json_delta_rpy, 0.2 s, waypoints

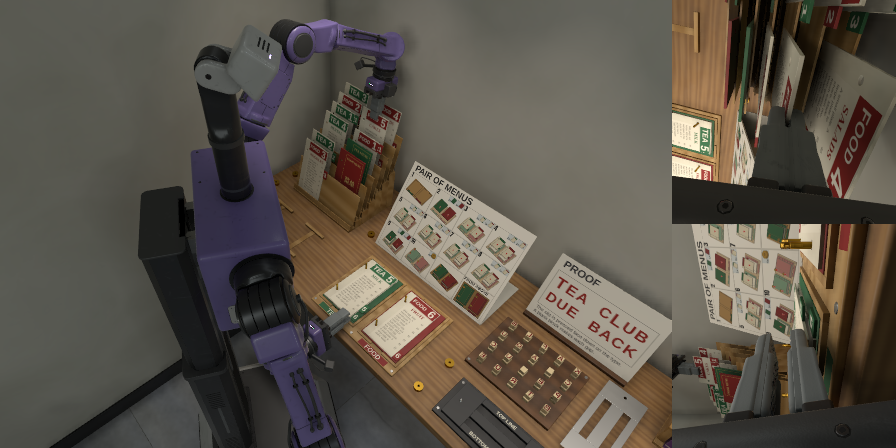R 273 -34 40, 89 47 0, 8 -16 -98, 13. L 503 467 341, -15 -8 -99, 87 46 -17, 2. Base. Camera 67 -757 1177, 17 68 -72, 97 -24 0

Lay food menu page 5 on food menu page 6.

{"right": {"position": {"x": -13.0, "y": -11.2, "z": 22.7}, "rotation": {"roll": 0.2, "pitch": -1.1, "yaw": 0.5}, "grip": 0.17}, "left": {"position": {"x": 8.0, "y": 3.1, "z": 76.9}, "rotation": {"roll": 0.4, "pitch": -0.6, "yaw": 0.0}, "grip": 0.00}}
